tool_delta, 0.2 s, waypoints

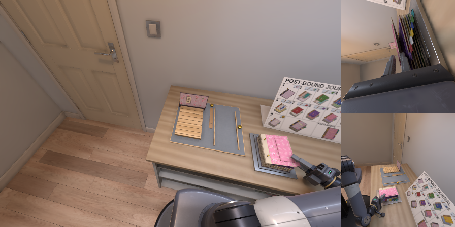R 570 650 267, -59 12 80, 17 99 -2, 16. Base. Camera 732, 0 77 64, 100 0 0

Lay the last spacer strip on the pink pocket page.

R500500500 B500500500
